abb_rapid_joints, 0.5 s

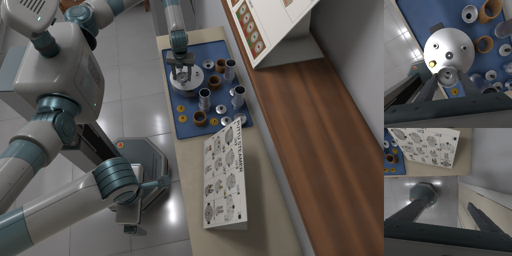R joints 12 119 4 121 -57 89 -151, 370 -475 474, 0 0 -100, 0 -100 0, 128. L joints 87 51 -104 130 -102 79 -17, 453 234 155, -1 1 -100, 99 -13 -1, 63. Torso joints 854. Base. Camera 532 -618 1209, -3 47 -88, 100 -1 -4
T_ROB_R: MoveAbsJ [12.0,119.2,3.8,121.1,-56.9,88.8,-151.4], vmax, fine, tool0;
T_ROB_R: g_MoveTo 128.0;
T_ROB_L: MoveAbsJ [86.8,50.8,-103.6,129.6,-101.7,79.4,-17.3], vmax, fine, tool0;
T_ROB_L: g_MoveTo 63.4;
Set_torso [854.3];
Set_base [0.0,0.0,0.0];

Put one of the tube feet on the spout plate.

T_ROB_R: MoveAbsJ [12.1,119.2,3.8,121.1,-56.9,88.8,-151.4], vmax, fine, tool0;
T_ROB_L: MoveAbsJ [85.9,51.1,-103.8,129.3,-102.8,78.8,-17.3], vmax, fine, tool0;
T_ROB_L: g_MoveTo 51.1;
